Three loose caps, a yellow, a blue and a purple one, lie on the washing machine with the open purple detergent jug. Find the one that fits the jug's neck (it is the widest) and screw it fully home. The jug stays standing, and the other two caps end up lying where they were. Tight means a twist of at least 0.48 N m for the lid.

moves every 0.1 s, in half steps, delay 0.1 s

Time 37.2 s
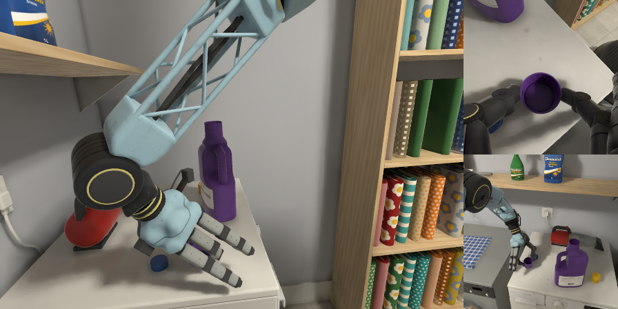C514 R479577363531583546582501443050t500462675i530605672m500535677r470607671e544449345

R523492514458506533500i500497501r500501499
R525496512456506534500r500499500
R524498512455506536500i500495502r500495503
R525500512455506536500i500495502
R525500514455506536500i500495502r500495503e573462622
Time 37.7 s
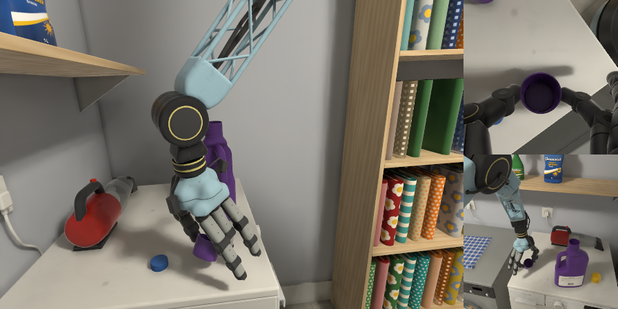C514 R484576365506599513579504438050t500462675i530599674m500535677r470604672e556425371

R523500514458506533500
R519500512461506532500
R518502510464504528500
R517504512466504529500
R518504510466504527500
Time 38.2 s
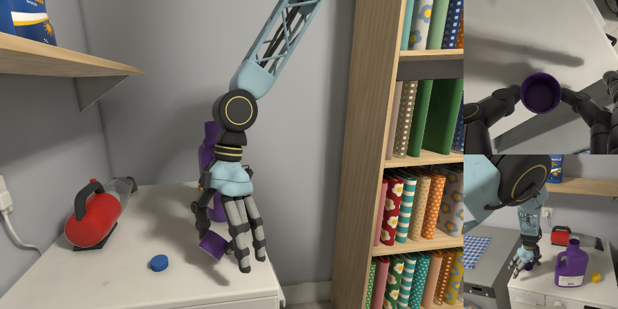C514 R488576367480596481575503434050t500462675i530595676m500535677r470600674e573421399

R518504508467504525500
R516504509469504526500
R514504509469504526500
R515506507471502526500
R512512508471502524500
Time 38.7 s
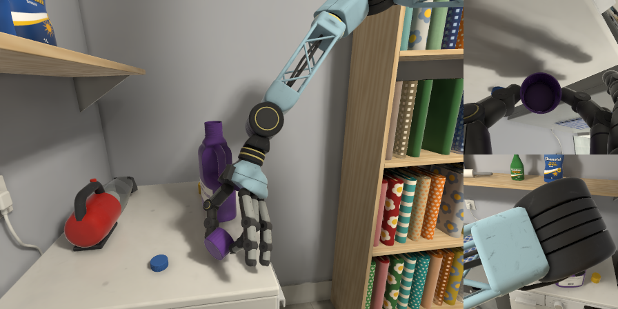C514 R492577369460582459572501430050t500462675i530595676m500535677r470600674e595438428

R508522507476502522500
R505530504482502517500
R504530501488502513500
R502524501491502508500
hold
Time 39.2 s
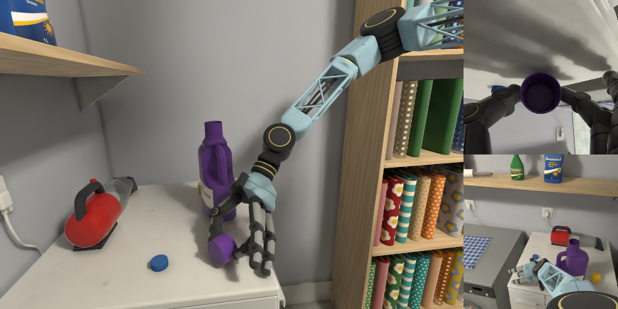C514 R494582370448568448571500429050t500462675i530595676m500535677r470600674e615467444

hold
R500502500
hold
Rt500524493m500463486
Rt500511498m500482496
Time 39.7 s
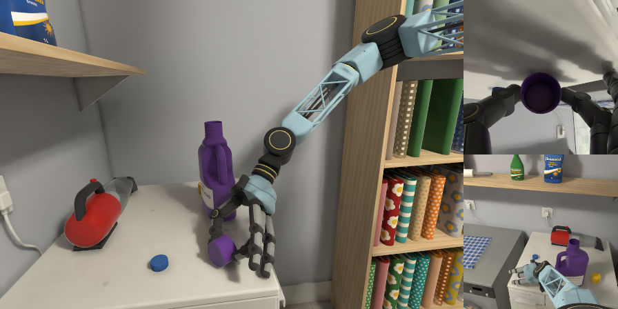C514 R493583370448567447570499429051t500461675i530596676m500535678r470600674e617472445

R503502499t500499500m500499500
Rm500501500
hold
Rt500500499
R500502500t500499500m500501500
Rt500494500i500506497m500505500r500504497
Rt500490501i500516492m500509500r500513491
Rt500492500i500525485r500518488
